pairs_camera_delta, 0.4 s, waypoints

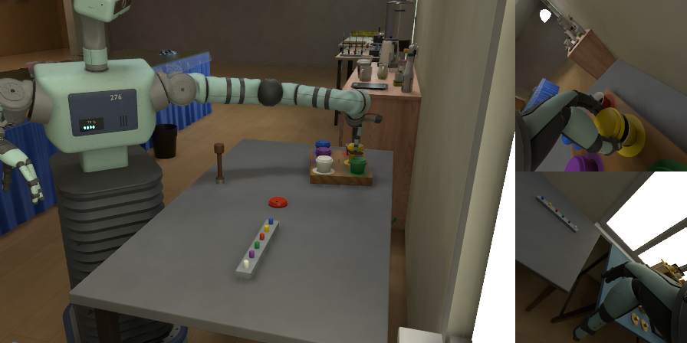R -474 42 914, 0 94 35, 88 16 -44, 81, tips 13 -10 103, 18 89 104, 3 90 105. L 346 -91 1610, -1 94 35, -20 34 -92, 52, tips 14 -8 105, 19 -73 106, 6 -72 105. Base. Camera 575, 0 -94 -35

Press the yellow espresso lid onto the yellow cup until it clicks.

R: position x=+0 y=+0 z=+0 thumb thumb_x=+0 thumb_y=+0 thumb_z=+0 index index_x=+0 index_y=+0 index_z=+0 middle middle_x=+0 middle_y=+0 middle_z=+0 | L: position x=-1 y=+1 z=-1 grip=-15 thumb thumb_x=+0 thumb_y=-17 thumb_z=-2 index index_x=+0 index_y=+8 index_z=+0 middle middle_x=+0 middle_y=+9 middle_z=-1 | base forward=+0 left=+0 turn_left=+0.0
